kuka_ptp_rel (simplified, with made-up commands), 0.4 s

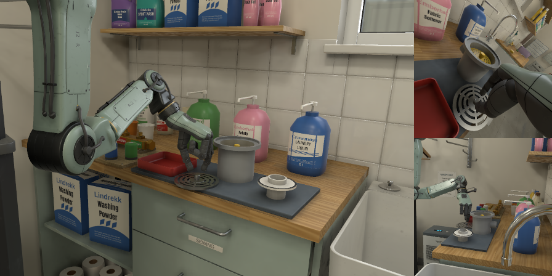R joints -28 -11 124 -40 -99 65, 438 47 963, 4 -4 -100, 67 -74 6, 10, tips 19 36 149, 21 75 150, 8 54 77, -14 51 68. Torso joints 781. Camera -179 -670 1265, 65 72 -23, 75 -66 4

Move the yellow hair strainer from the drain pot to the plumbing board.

PTP_REL {A1 3.70, A2 0.39, A3 10.88, A4 4.71, A5 -0.42, A6 -17.60}
GRIP(20.0)
SET_thumb({thumb_x -0.1, thumb_y -2.5, thumb_z 1.0})
SET_index({index_x -1.1, index_y 3.2, index_z 0.0})
SET_middle({middle_x 0.0, middle_y -0.2, middle_z 6.4})
SET_ring({ring_x 0.1, ring_y -2.2, ring_z 7.9})
